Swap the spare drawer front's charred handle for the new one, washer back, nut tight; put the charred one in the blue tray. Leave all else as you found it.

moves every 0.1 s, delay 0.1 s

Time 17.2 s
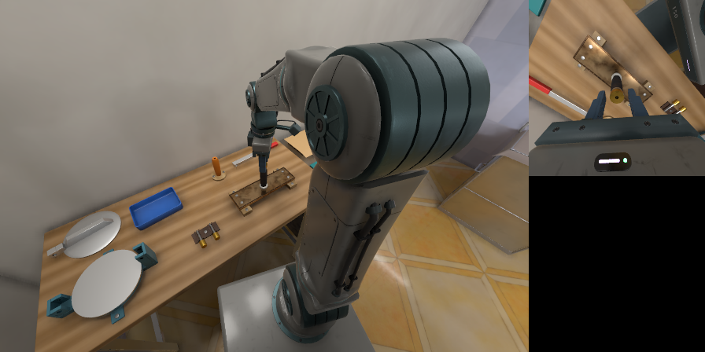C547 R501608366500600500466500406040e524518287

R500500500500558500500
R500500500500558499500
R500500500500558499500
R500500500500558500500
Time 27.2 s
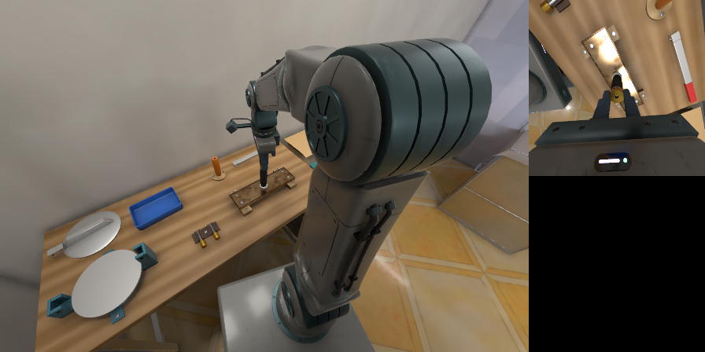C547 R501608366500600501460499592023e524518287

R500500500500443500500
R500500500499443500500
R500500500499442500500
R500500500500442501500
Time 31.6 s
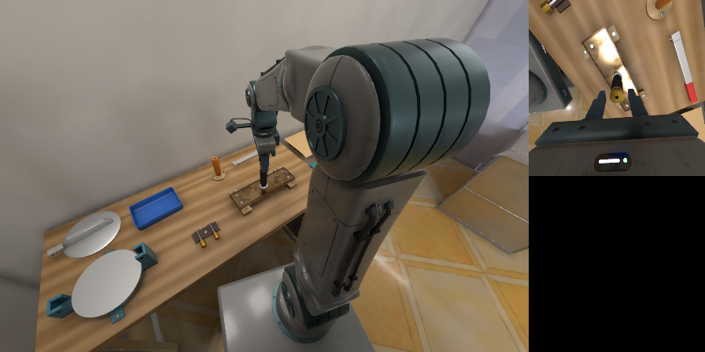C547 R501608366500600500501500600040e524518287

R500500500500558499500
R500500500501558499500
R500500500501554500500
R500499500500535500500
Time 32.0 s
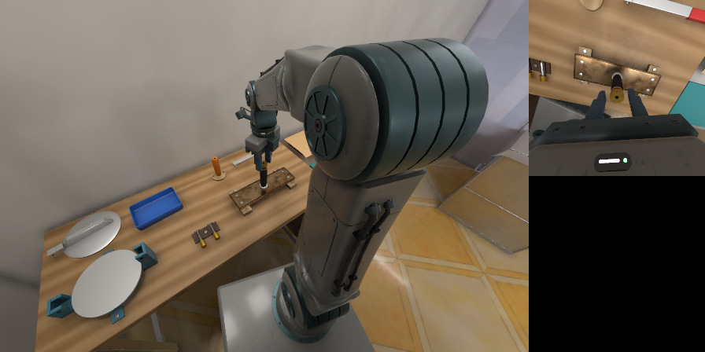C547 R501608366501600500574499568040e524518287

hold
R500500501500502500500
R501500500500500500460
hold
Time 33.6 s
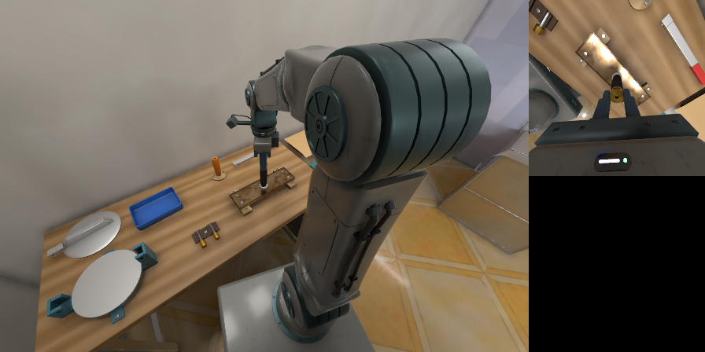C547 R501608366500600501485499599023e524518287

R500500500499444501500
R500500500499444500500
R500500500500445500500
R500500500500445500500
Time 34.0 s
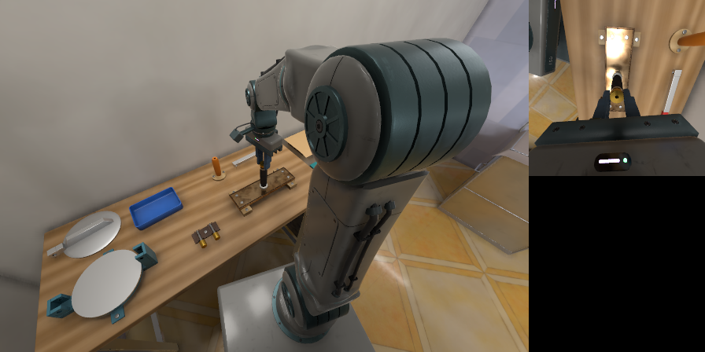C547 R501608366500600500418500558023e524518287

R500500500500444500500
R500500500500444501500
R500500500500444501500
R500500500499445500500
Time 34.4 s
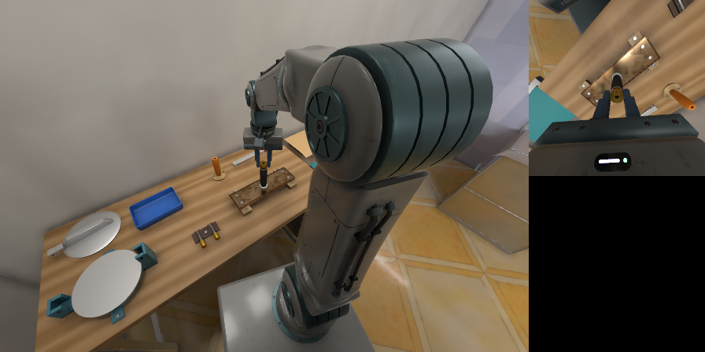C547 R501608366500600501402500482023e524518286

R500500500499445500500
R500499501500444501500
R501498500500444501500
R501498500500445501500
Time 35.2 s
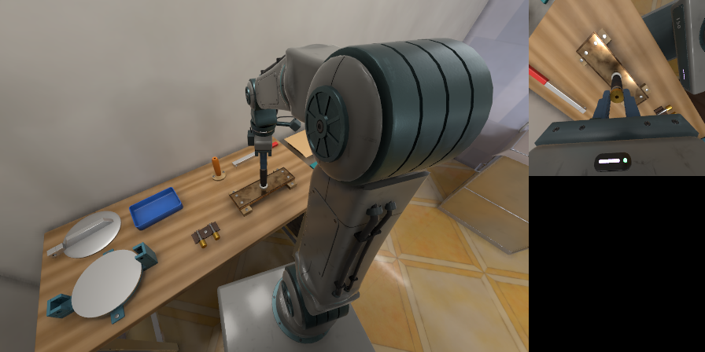C547 R501607366500600500515500401023e524518287

R500500500500498500500
hold
R500498500
R499491500
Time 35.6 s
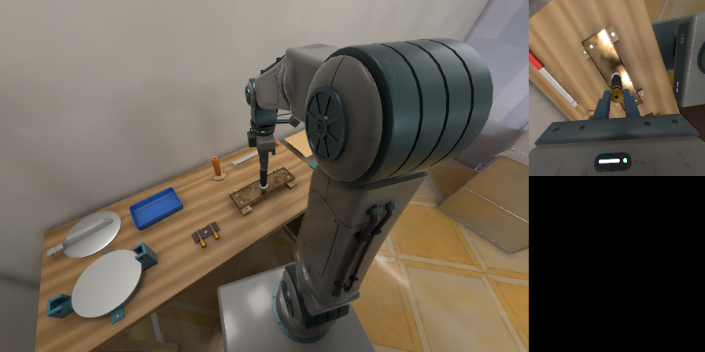C547 R501607366500600500520500402023e524518286

R497484499500501500500
R489482497500509500500
R479485495500518500500
R464492491500522500500
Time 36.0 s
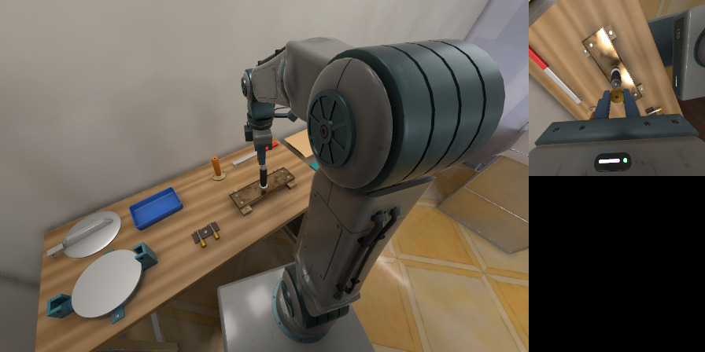C547 R496600365500600500507500400023e524518285

R453498488500523500500
R447505487500523500500
R447511487500523500500
R449519487500523500500
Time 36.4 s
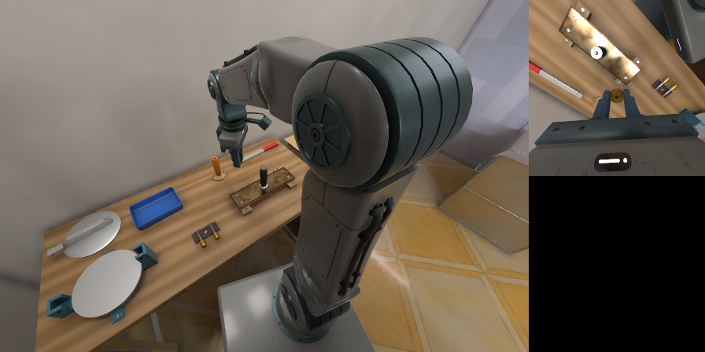C547 R476602359501600500475500403023e520518288

R452527488500523500500
R459536490500523500500
R466543492500523500500
R476549494500523501500
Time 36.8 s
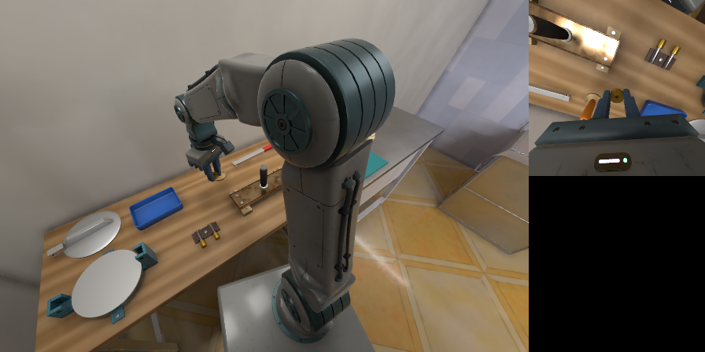C547 R458616355501600500445500417023e512521297

R484551496501523501500
R492546497501523500500
R496538498500522500500
R499526500500514500500
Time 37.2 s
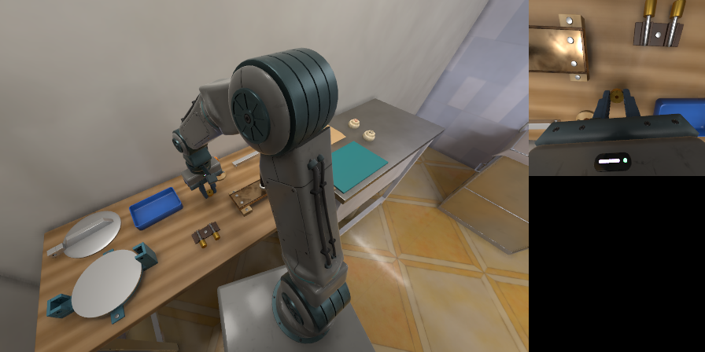C547 R453635354501600500421500439023e505525305

R501518500
R500512500
R500510500
R500506500
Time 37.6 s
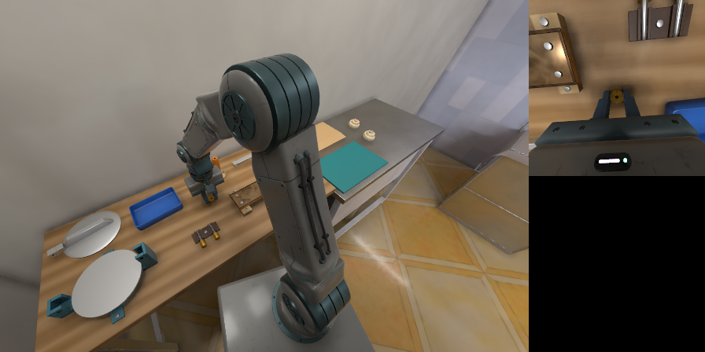C547 R453641354501600500418500442023e502526308

R501502500
R501502500500500500500
hold
R500500500
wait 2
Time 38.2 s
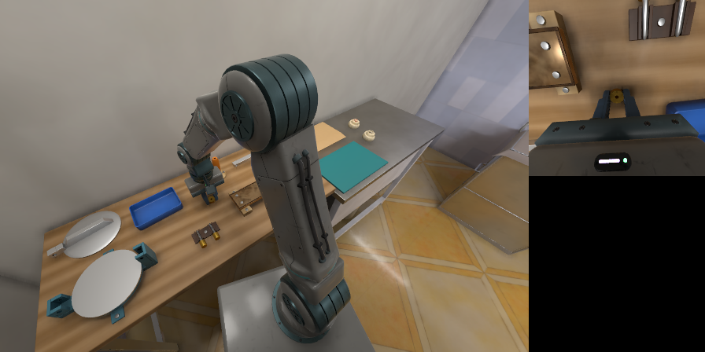C547 R453641354500600500418500443023e502526308

hold
R500500500500500500517
hold
hold
hold
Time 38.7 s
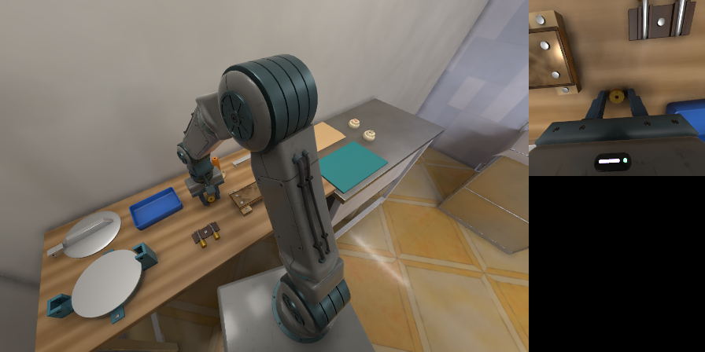C547 R453641354500600500418500443040e502526308

hold
R501493500
R501483500
R502469500
R503459501
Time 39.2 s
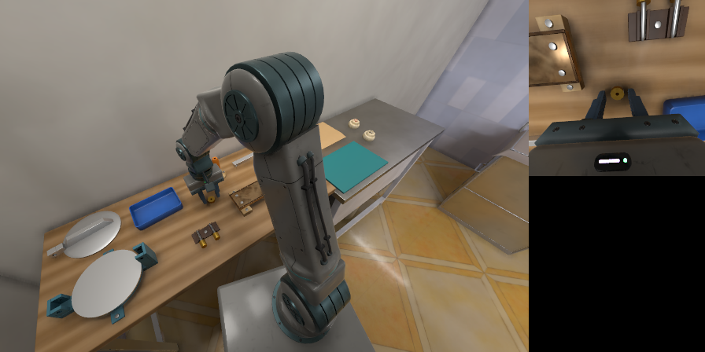C547 R453635354500600500418501443040e505524305

R507452502
R512450503
R520452505
R527456507
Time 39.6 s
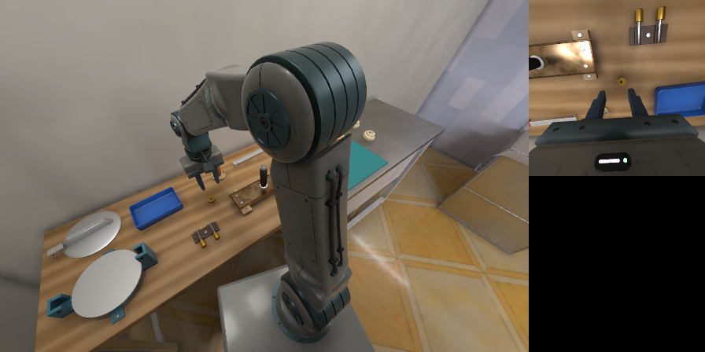C547 R458614355500600501418501443040e513520295

R535463509
R542470511
R547479512
R549486512
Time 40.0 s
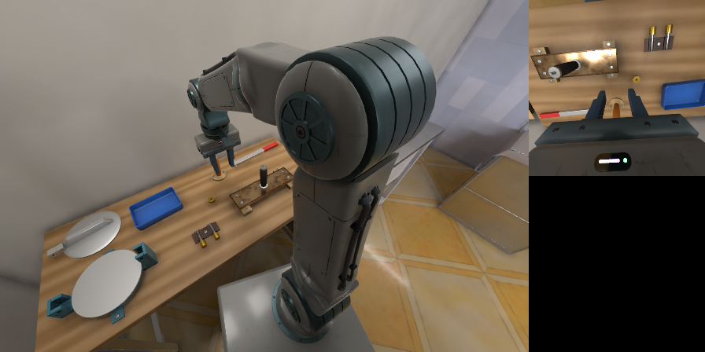C547 R475601359500600501418500443040e520518288

R550492512
R550497512500500500500
R543502511
R533506509
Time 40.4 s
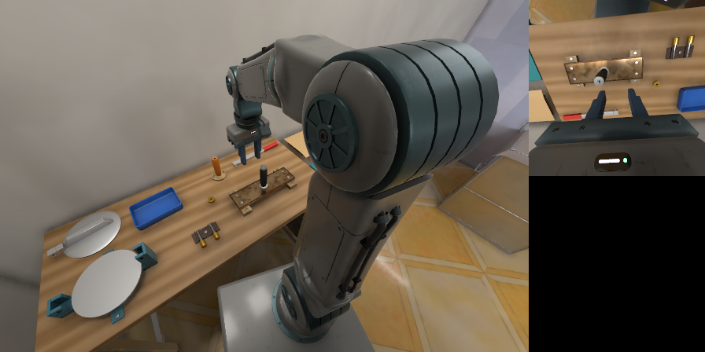C547 R495600364500600500418500443040e524517284

R521510505
R511513503
R503510501
R500505500
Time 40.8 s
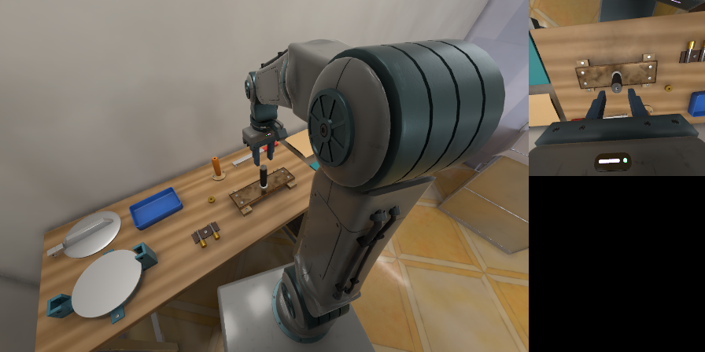C547 R501604366500600500418500443040e524518285

hold
hold
R500507500
R500514500
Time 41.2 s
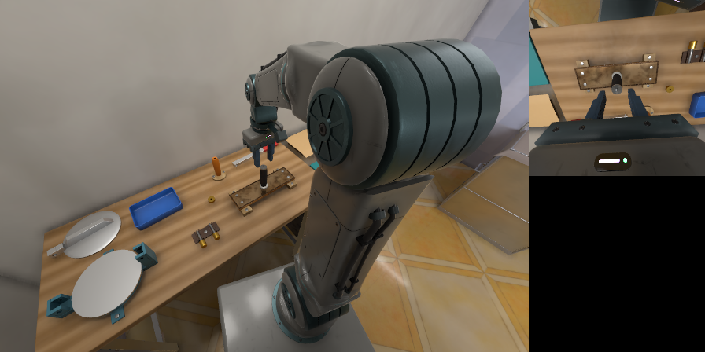C547 R501605366500600501418501443040e524518286

R500516500
R500512500
R500506500
hold
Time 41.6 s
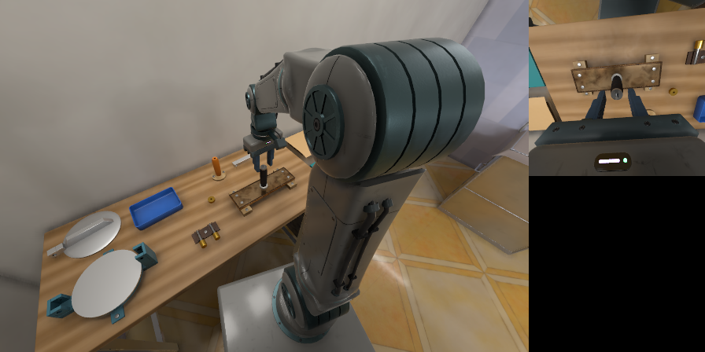C547 R501610366500600500418501443040e523518288

hold
R501500500500500500460
hold
R500500500
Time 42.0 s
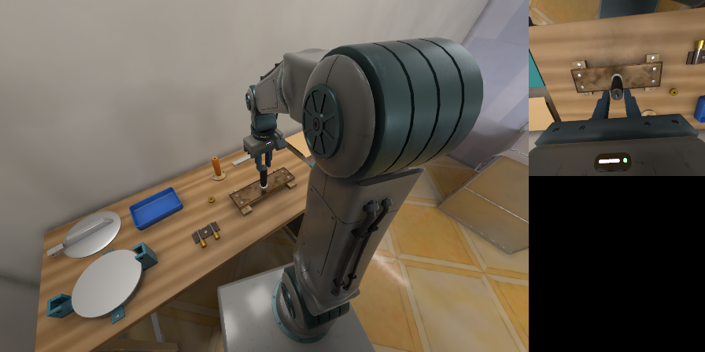C547 R501610366500600500418501443021e523518288

hold
hold
hold
R500492500
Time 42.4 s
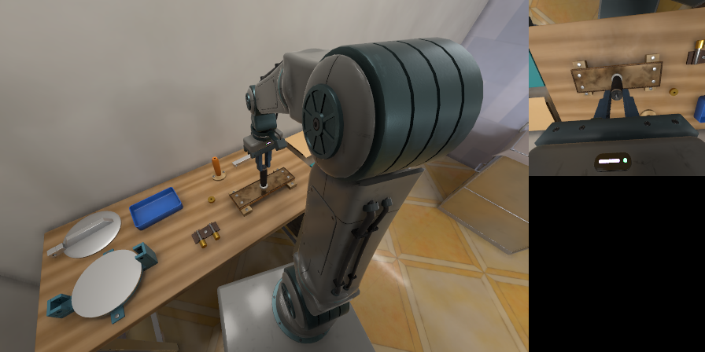C547 R501610366500600501418501443021e523518288

R500485500
R499479499
R496479498
R487482494
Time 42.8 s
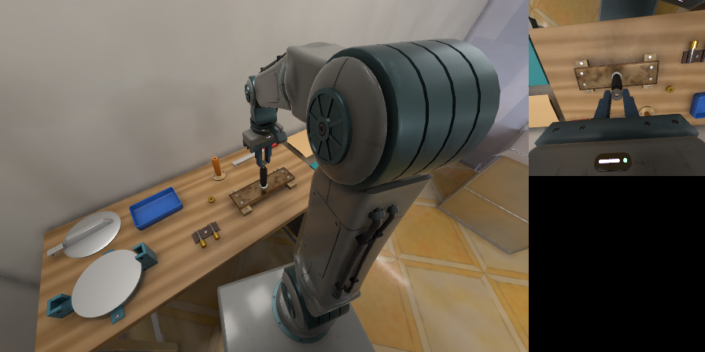C547 R500603365500600501418501443021e524518285

R477488490
R466496484
R458502480
R453508477
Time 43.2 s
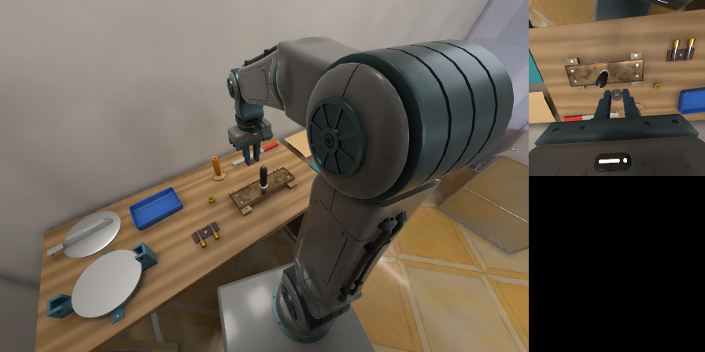C547 R487600359500600501418501443021e523517283

R453513477
R456521478
R460529480
R466538484
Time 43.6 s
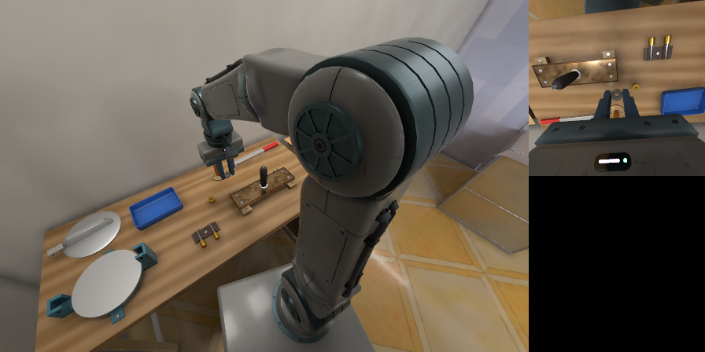C547 R468609350500600501418501443021e519518286

R473544487
R481548491
R487549494
R493543497
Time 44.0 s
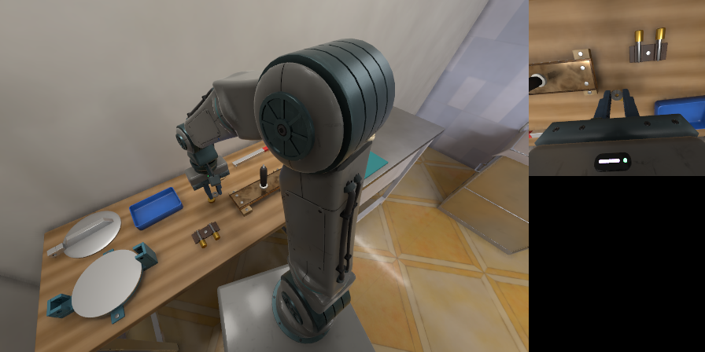C547 R459628346500600500418500443021e512520295

R497534498
R500523499
R501516500
R500511500
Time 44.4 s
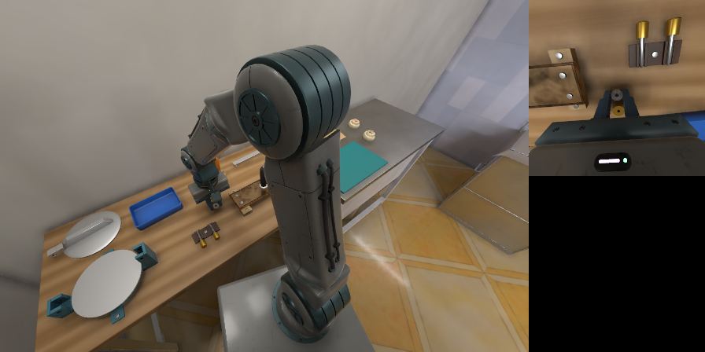C547 R459639346500600500418500443021e508523301

R500510500
hold
R501502500
hold
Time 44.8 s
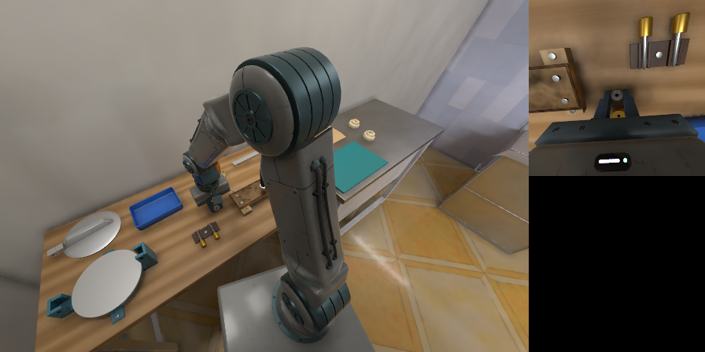C547 R459642346500600501418500443021e507523302

hold
R501501500500500500519
hold
R500500500
hold
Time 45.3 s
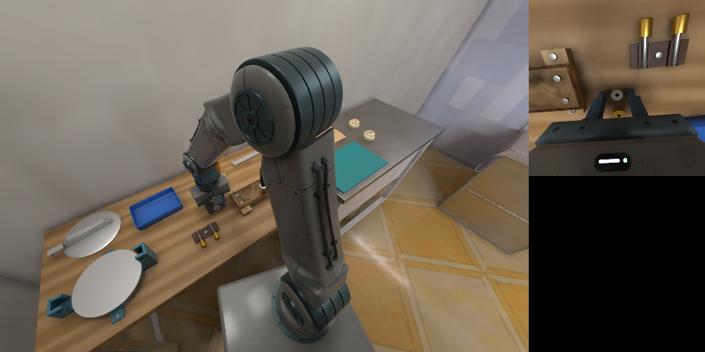C547 R459642346500600501418500443039e507523302

hold
R500500500500500500493
hold
hold
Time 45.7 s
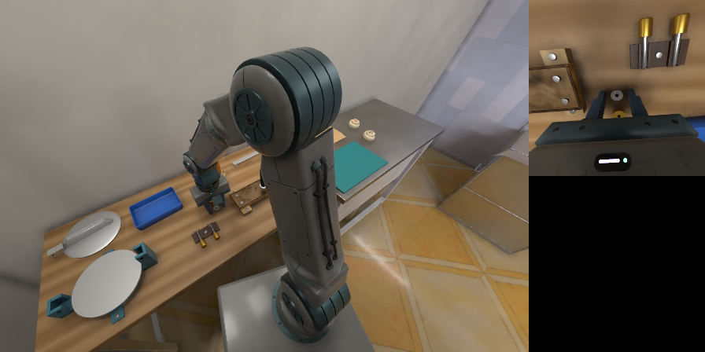C547 R459642346500600501418500443033e507523302

R500489500500500500507
R500477500499500500500
R502463501
R505455503
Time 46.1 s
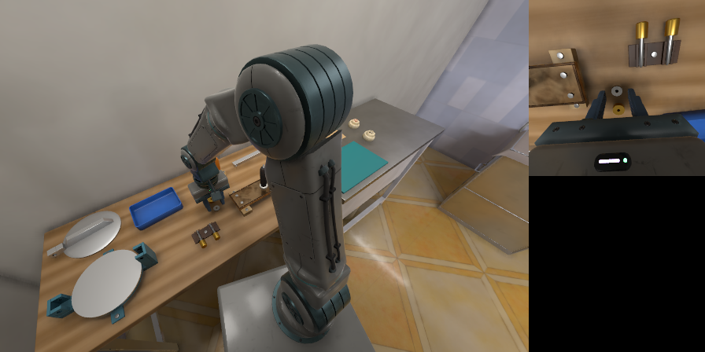C547 R459633346500600500418500443040e510521298

R510449505
R515449508
R523453512
R531458515
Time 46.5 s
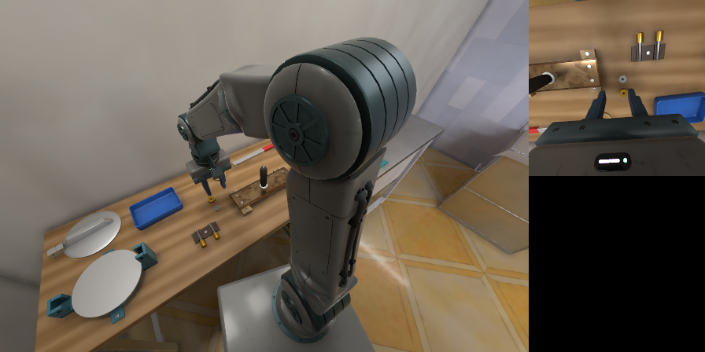C547 R465613349500600500418500443040e518518288

R538466518
R542473521
R546482523
R548489523
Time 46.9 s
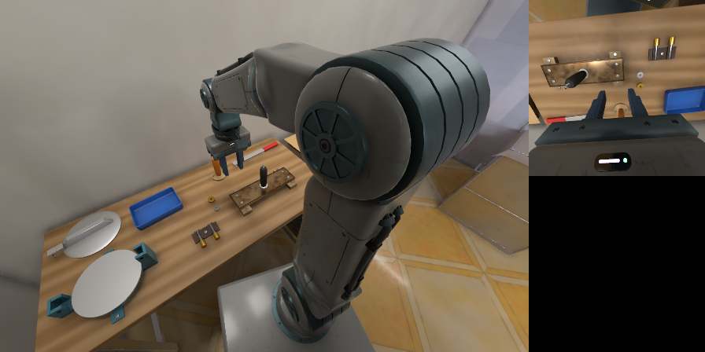C547 R482601357500600500418500443040e523517283

R546496522
R540501519
R529511514
R517521508
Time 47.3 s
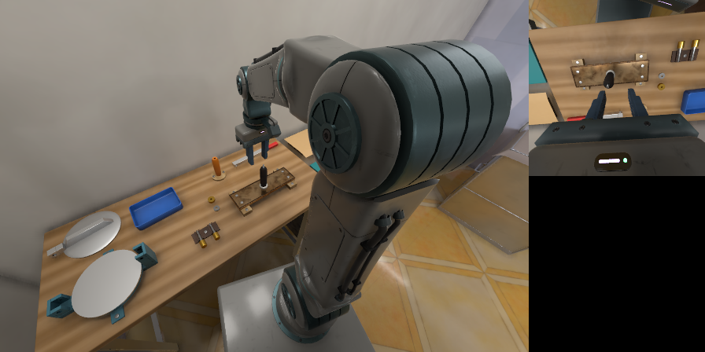C547 R499601365500600500418500443040e524517285

R507532503
R502537501
R500537500
R500533500
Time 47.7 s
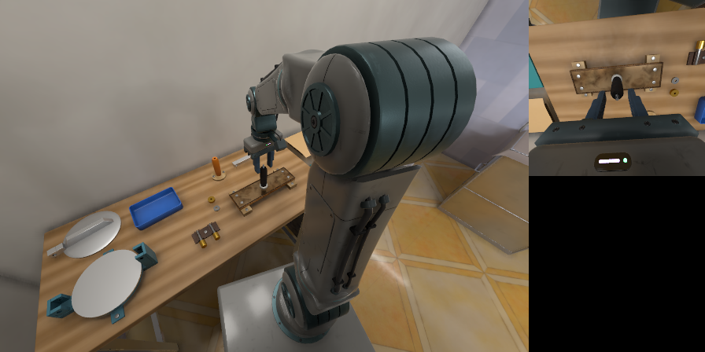C547 R501615366500600500418500443040e523518290

R500525499
R500517499
R500508500
R500502500
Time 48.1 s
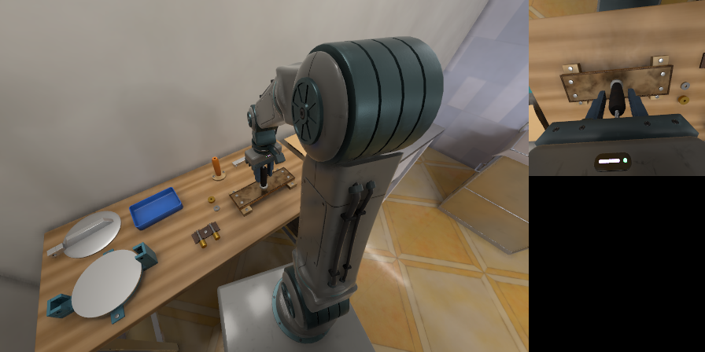C547 R501623366500600500418500443040e522519294

hold
R500500500500500500460
hold
hold
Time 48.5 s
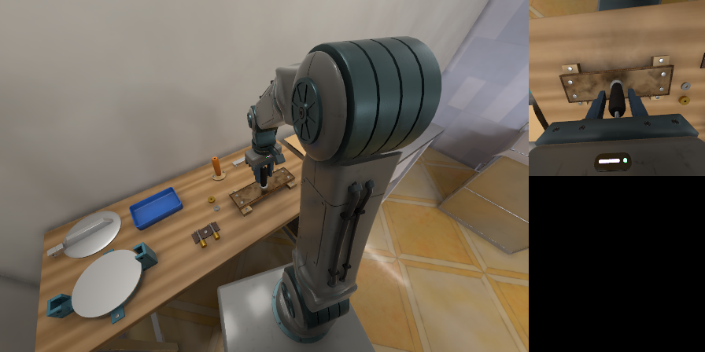C547 R501623366500600500418500443025e522519294

hold
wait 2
R500489500
R500477500
R500464500
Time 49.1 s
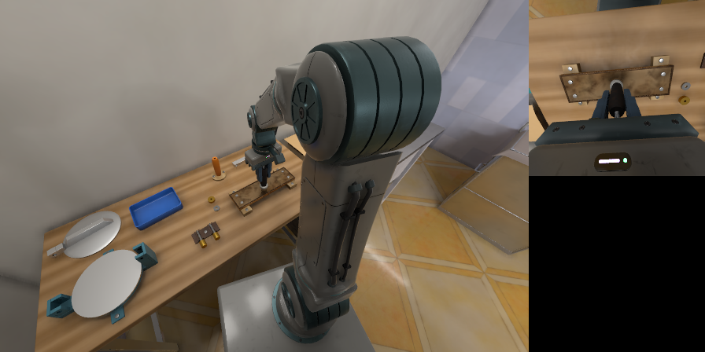C547 R501621366500600500418500443025e522518291

R500458500
R500454500
R500455500
R497460500
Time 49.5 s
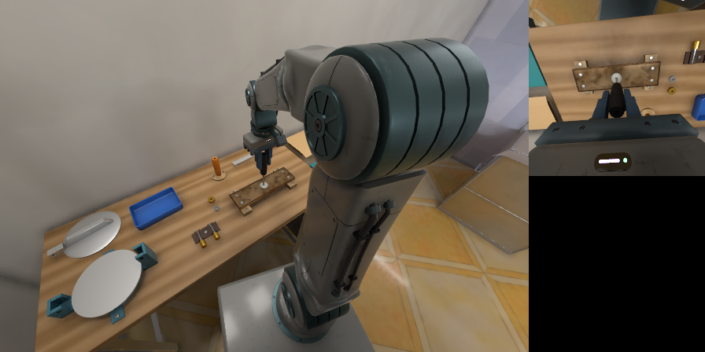C547 R501603366500600500418500443025e524517285

R492468499
R482483496
R471497494
R458506491
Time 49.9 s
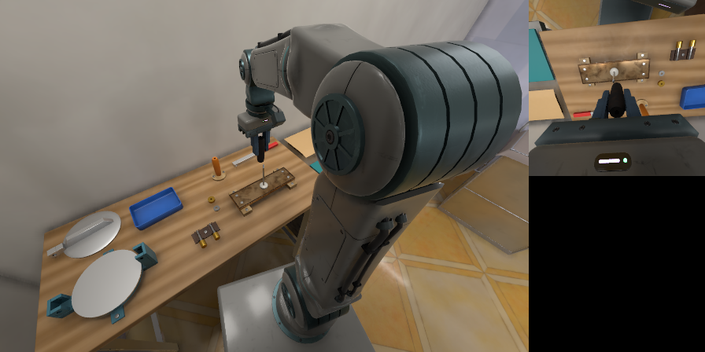C547 R496592365500600500418500443025e524517284

R450510489
R446511487
R446512488
R446511488
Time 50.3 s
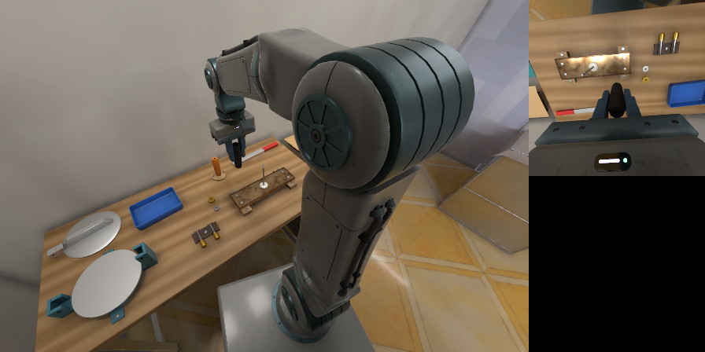C547 R475596360501600500418500443025e519518288

R446512488
R445512488
R445512487
R446511487
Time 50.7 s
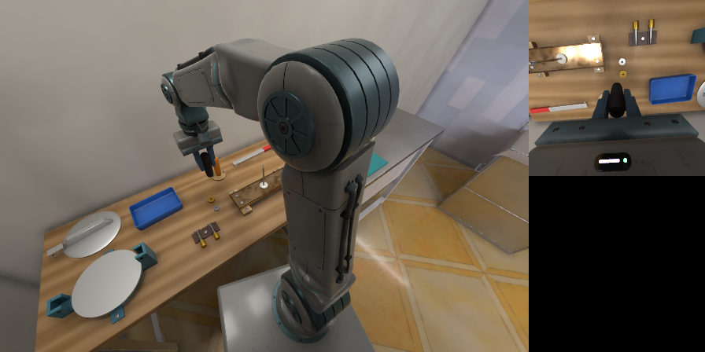C547 R452601355500600500418500443025e511521296

R446511488
R446511488
R446512488
R446513488
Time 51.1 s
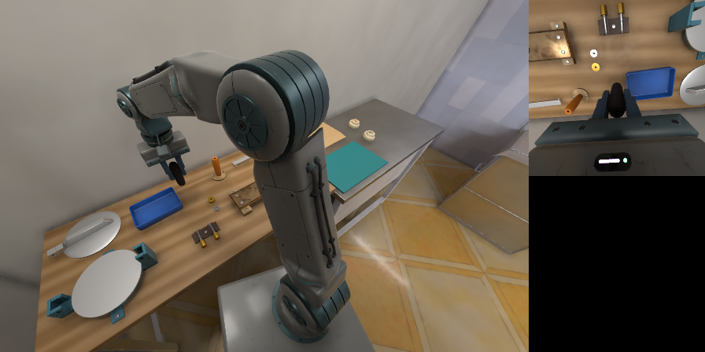C547 R430606350500600499418500443025e499526304

R449515489
R459521491
R471527493
R485526496
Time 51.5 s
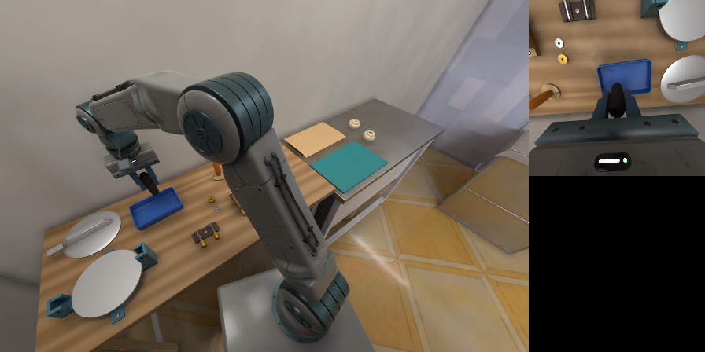C547 R410613345500600500418500443025e486533309

R494520499
R499510500
R500504500
hold
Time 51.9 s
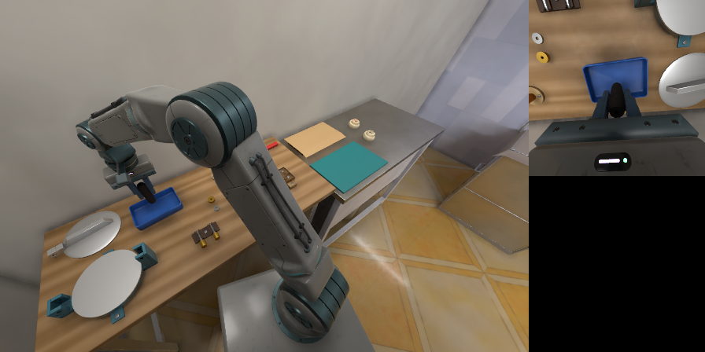C547 R407621345500600500418500443025e484535310

hold
hold
hold
R501510500
R501521500501500500500
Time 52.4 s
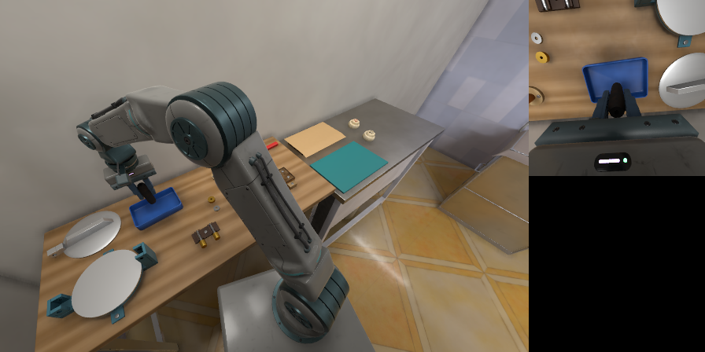C547 R407621345500600500418500443025e483535310

R500524501
R500520500
R500515500
R500512499
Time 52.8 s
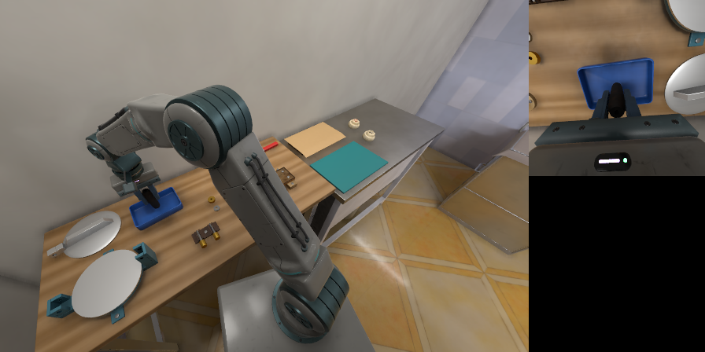C547 R407630345500600501418500443025e481537312

R500506500
hold
hold
R500500500
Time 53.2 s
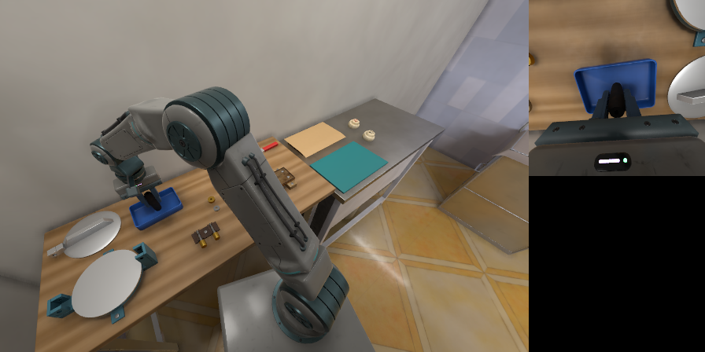C547 R407632345500600500418500443025e481537312

hold
hold
hold
R500500500500500500515
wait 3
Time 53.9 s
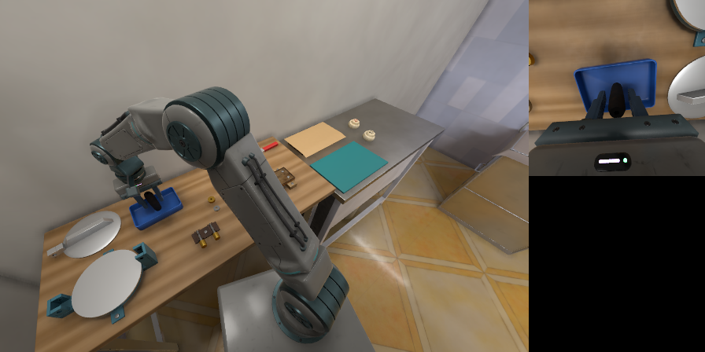C547 R407632345500600501418500443040e481537312

R500497500
R500489500
R500477500
R501464500
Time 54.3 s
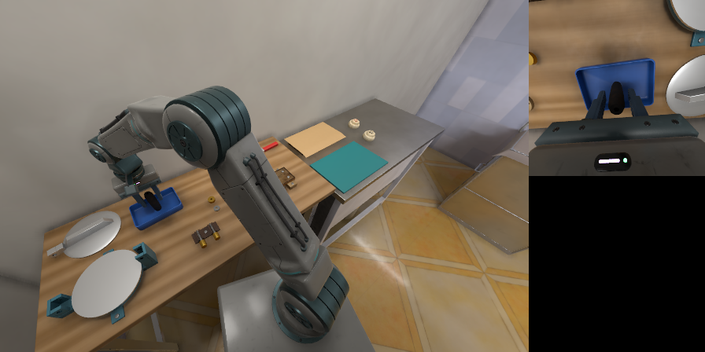C547 R407627345500600501418500443040e482536311

R502457501
R506457505
R513465511
R522477520
